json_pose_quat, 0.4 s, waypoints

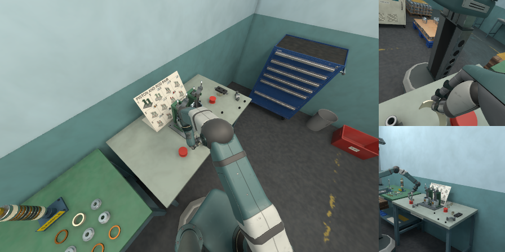R 306 424 100, 31 -20 -93, -82 -56 -15, 0, tips 15 39 125, 24 50 125, 7 50 125. Base. Head 40 55. Camera -5 220 842, 44 37 -82, 64 -77 0
{"arm": {"position": [0.306, 0.424, 0.100], "rotation": [0.015, 0.863, -0.470, 0.186], "gripper": 0.000, "thumb": [0.015, 0.039, 0.125], "index": [0.024, 0.050, 0.125], "middle": [0.007, 0.050, 0.125]}, "base": [0.000, 0.000, 0.000], "head": [0.699, 0.961]}

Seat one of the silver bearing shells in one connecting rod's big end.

{"arm": {"position": [0.311, 0.436, 0.152], "rotation": [-0.041, 0.609, -0.723, 0.323], "thumb": [0.016, 0.052, 0.120], "index": [0.022, 0.043, 0.123], "middle": [0.006, 0.045, 0.122]}}
